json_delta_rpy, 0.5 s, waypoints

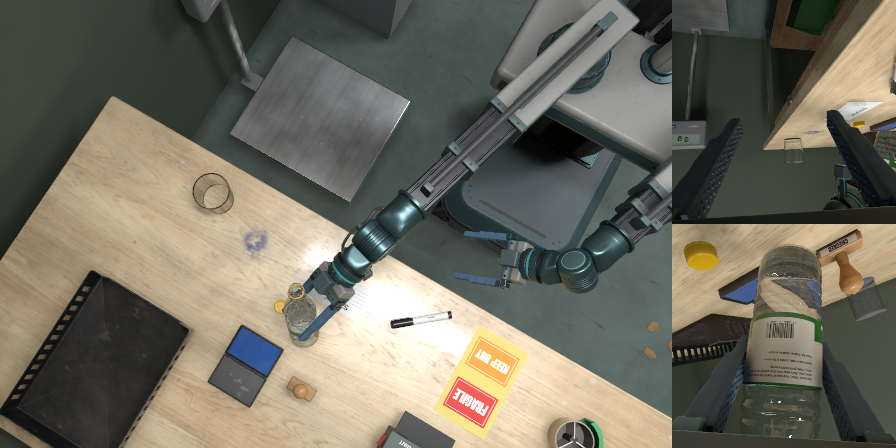R 828 -396 126, 86 -23 -45, 42 83 38, 58. L 528 -161 80, 20 -74 -65, 96 27 0, 80. Camera 797 -322 1401, -14 -8 -99, -51 86 0

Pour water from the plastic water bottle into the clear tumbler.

{"right": {"position": {"x": -2.7, "y": -96.3, "z": -0.1}, "rotation": {"roll": 15.0, "pitch": -2.9, "yaw": -15.2}, "grip": 0.69}, "left": {"position": {"x": 0.3, "y": 0.2, "z": 0.6}, "rotation": {"roll": 0.1, "pitch": 0.0, "yaw": 0.0}}}
